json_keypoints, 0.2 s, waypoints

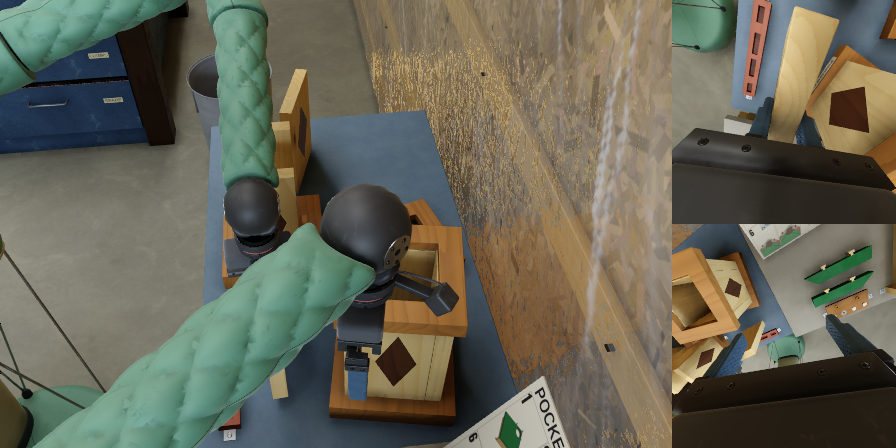R 870 -174 512, 0 0 -100, 0 -100 0, 110. L 677 72 275, -1 0 -100, 96 29 0, 30. Camera 900 -590 1175, -10 67 -73, 99 12 -2
{"right": {"points": [870.4, -174.0, 631.8, 870.3, -109.0, 511.8, 870.2, -239.0, 511.9]}, "left": {"points": [677.5, 71.5, 394.5, 700.8, 79.2, 274.5, 653.1, 64.6, 274.6]}}

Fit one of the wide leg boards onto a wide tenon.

{"right": {"points": [869.7, -173.7, 632.1, 869.5, -108.7, 512.1, 869.4, -238.7, 512.1]}, "left": {"points": [639.7, 107.7, 409.6, 648.6, 111.2, 289.6, 629.5, 105.0, 289.7]}}
